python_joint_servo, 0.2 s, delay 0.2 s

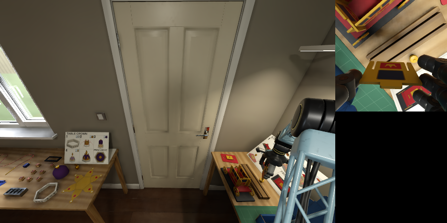R joints 19 36 -11 98 9 45 -9, 682 -311 219, 2 -2 -100, 91 -41 3, 85, tips 0 -56 176, 30 47 178, 0 53 178, -30 47 178. Torso joints 543. Base. Camera 28 226 941, 85 23 -47, 25 -97 0
arm.servo_j([0.323, 0.625, -0.190, 1.716, 0.153, 0.785, -0.163])
arm.gripper.move(0.085)
arm.move_thumb(0.000, -0.056, 0.176)
arm.move_index(0.030, 0.047, 0.178)
arm.move_middle(0.000, 0.053, 0.178)
arm.move_ring(-0.030, 0.047, 0.178)
torso.move(0.543)
base.move(0.000, 0.000, 0.000)

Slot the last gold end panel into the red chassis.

arm.servo_j([0.185, 0.595, -0.280, 1.719, 0.193, 0.829, 0.188])
arm.gripper.move(0.070)
arm.move_thumb(0.000, -0.053, 0.175)
arm.move_middle(0.000, 0.050, 0.178)
arm.move_ring(-0.030, 0.048, 0.178)
